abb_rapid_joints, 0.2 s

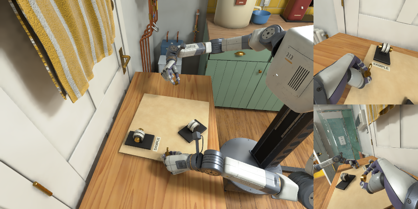R joints 35 55 -31 84 133 -61 -23, 555 -239 150, -21 82 -53, 83 44 34, 11, tips 15 29 124, 16 65 125, 7 45 62, -10 43 56, -22 42 51. L joints 37 27 -36 84 48 -46 52, 682 101 26, 12 -70 -70, -99 -16 0, 9, tips 16 -30 124, 16 -64 125, 7 -44 67, -10 -40 60, -21 -40 54. Torso joints 658. Camera 779 467 730, -11 -69 -71, -98 20 -4
T_ROB_R: MoveAbsJ [35.4,55.2,-30.7,84.1,132.8,-60.8,-22.8], vmax, fine, tool0;
T_ROB_R: g_MoveTo 10.9;
T_ROB_R: Set_thumb [15.0,29.1,124.1];
T_ROB_R: Set_index [15.6,64.6,124.7];
T_ROB_R: Set_middle [6.6,45.3,62.4];
T_ROB_R: Set_ring [-10.1,43.4,55.7];
T_ROB_R: Set_little [-22.0,42.1,51.1];
T_ROB_L: MoveAbsJ [37.5,27.4,-36.1,83.6,48.0,-45.8,51.9], vmax, fine, tool0;
T_ROB_L: g_MoveTo 8.6;
T_ROB_L: Set_thumb [15.6,-30.3,124.3];
T_ROB_L: Set_index [15.7,-64.2,125.2];
T_ROB_L: Set_middle [6.6,-43.6,67.3];
T_ROB_L: Set_ring [-9.7,-39.9,59.5];
T_ROB_L: Set_little [-21.2,-39.7,53.7];
Set_torso [657.8];

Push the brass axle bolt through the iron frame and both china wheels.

T_ROB_R: g_MoveTo 0.0;
T_ROB_R: Set_thumb [16.1,36.4,121.7];
T_ROB_R: Set_index [16.5,57.5,122.7];
T_ROB_R: Set_middle [6.6,45.4,62.4];
T_ROB_R: Set_ring [-10.2,43.6,55.4];
T_ROB_R: Set_little [-21.6,42.1,51.2];
T_ROB_L: MoveAbsJ [38.8,27.4,-36.9,85.1,44.8,-49.1,53.8], vmax, fine, tool0;
T_ROB_L: g_MoveTo 0.0;
T_ROB_L: Set_thumb [15.8,-41.6,121.4];
T_ROB_L: Set_index [17.1,-53.7,122.1];
T_ROB_L: Set_middle [6.6,-43.6,64.4];
T_ROB_L: Set_ring [-9.8,-40.0,58.2];
T_ROB_L: Set_little [-21.2,-40.7,51.7];
